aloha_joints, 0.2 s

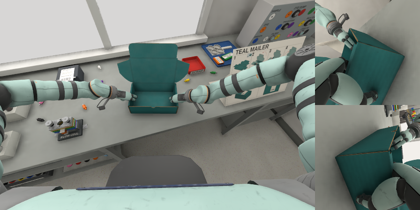R joints 85 48 -122 100 -29 -16 86, 479 -114 26, 51 -1 -86, 2 100 1, 3, tips 14 33 103, 19 49 104, 5 49 104. L joints 67 56 -96 90 -34 18 62, 485 134 32, 39 -18 -90, 11 98 -15, 4, tips 13 -33 102, 17 -49 103, 3 -49 103. Torso joints 321. Base. Head -1 55. Camera 90 0 597, 53 -2 -85, -3 -100 0
[1.177, 0.975, -1.678, 1.577, -0.594, 0.320, 1.080, 0.05, 0.013, -0.033, 0.102, 0.017, -0.049, 0.103, 0.003, -0.049, 0.103, 1.484, 0.844, -2.123, 1.748, -0.498, -0.282, 1.498, 0.04, 0.014, 0.033, 0.103, 0.019, 0.049, 0.104, 0.005, 0.049, 0.104, 0.321, 0.000, 0.000, 0.000, -0.025, 0.956]

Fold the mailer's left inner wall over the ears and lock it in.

[1.296, 0.955, -1.828, 1.625, -0.585, 0.176, 1.216, 0.00, 0.017, -0.059, 0.088, 0.017, -0.032, 0.095, 0.004, -0.038, 0.098, 1.466, 0.836, -2.116, 1.736, -0.506, -0.293, 1.495, 0.00, 0.019, 0.069, 0.080, 0.016, 0.028, 0.093, 0.004, 0.036, 0.098, 0.321, 0.000, 0.000, 0.000, -0.026, 0.955]
